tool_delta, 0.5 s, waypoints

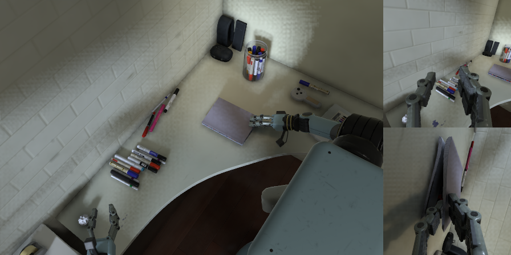R 178 1275 817, -90 34 26, -37 -93 -8, 5. L -324 999 346, -12 11 99, 99 0 12, 40. Camera 1314, -5 85 53, 100 6 0

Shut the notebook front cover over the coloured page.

R482501511501499500515 L500500500
